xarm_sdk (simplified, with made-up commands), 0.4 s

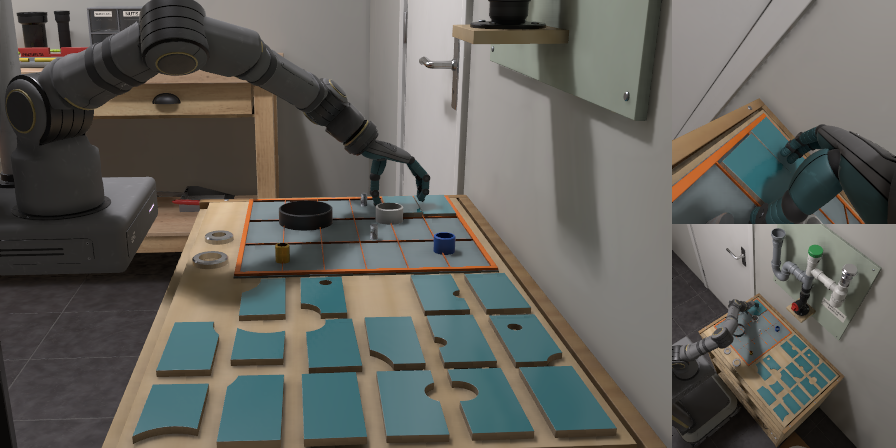R 615 100 40, 15 -1 -99, 99 0 15, 64, tips 12 -1 104, 17 76 105, 3 76 106. Base. Camera 435 -1156 406, 5 95 -31, 100 -5 0
arm.set_servo_cartesian([614.7, 100.2, 40.3, 171.5, 0.5, 89.8])
arm.set_gripper_position(677)
arm.move_thumb(12.4, -0.7, 103.9)
arm.move_index(16.8, 76.0, 105.2)
arm.move_middle(2.9, 76.2, 105.7)
base.move(0.0, 0.0, 0.0)

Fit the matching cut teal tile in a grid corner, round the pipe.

arm.set_servo_cartesian([645.0, 53.3, 61.0, 171.8, 0.0, 89.9])
arm.set_gripper_position(647)
arm.move_thumb(12.4, 1.4, 103.9)
arm.move_index(17.8, 76.0, 105.2)
arm.move_middle(3.0, 76.0, 105.7)
base.move(0.0, 0.1, 0.0)
